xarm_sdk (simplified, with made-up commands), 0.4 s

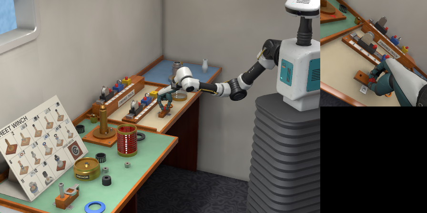R 479 -476 40, 0 0 -100, 69 -72 0, 8, tips 15 32 124, 24 54 126, 6 56 125, -10 40 63, -21 39 56. Base. Camera 1386 1656 1113, -35 -84 -42, -92 38 0
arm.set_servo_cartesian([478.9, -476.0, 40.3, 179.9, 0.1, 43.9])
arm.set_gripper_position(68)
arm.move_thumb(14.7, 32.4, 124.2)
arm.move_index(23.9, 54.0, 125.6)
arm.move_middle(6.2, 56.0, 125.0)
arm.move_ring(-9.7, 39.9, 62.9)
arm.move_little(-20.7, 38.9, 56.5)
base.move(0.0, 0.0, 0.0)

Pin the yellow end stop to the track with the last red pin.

arm.set_servo_cartesian([477.4, -492.9, 75.7, 179.9, 0.1, 43.9])
arm.set_gripper_position(0)
arm.move_thumb(15.9, 40.8, 121.4)
arm.move_index(22.8, 49.7, 123.8)
arm.move_middle(5.9, 51.7, 123.1)
arm.move_ring(-9.6, 40.0, 58.0)
arm.move_little(-20.7, 39.6, 52.8)
base.move(0.1, 0.0, 0.0)
